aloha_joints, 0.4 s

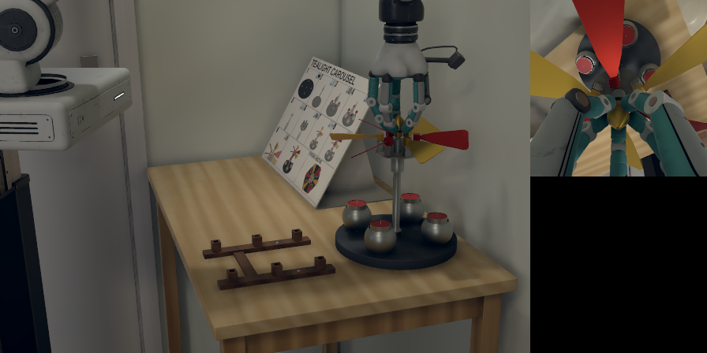R joints -16 44 77 0 59 170, 679 177 1021, 0 0 -100, -90 -44 0, 20, tips 0 -18 146, 17 -6 147, 11 14 146, -10 14 147, -17 -6 146. Torso joints 758. Base. Camera 655 -1158 1357, -16 94 -31, 99 16 -3
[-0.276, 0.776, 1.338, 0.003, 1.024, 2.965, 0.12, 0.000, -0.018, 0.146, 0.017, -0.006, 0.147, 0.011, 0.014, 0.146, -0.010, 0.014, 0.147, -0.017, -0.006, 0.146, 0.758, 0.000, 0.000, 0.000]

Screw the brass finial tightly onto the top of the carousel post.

[-0.276, 0.778, 1.334, 0.002, 1.029, 2.927, 0.14, 0.000, -0.020, 0.147, 0.019, -0.006, 0.147, 0.011, 0.015, 0.146, -0.010, 0.015, 0.147, -0.018, -0.006, 0.146, 0.758, 0.000, 0.000, 0.000]
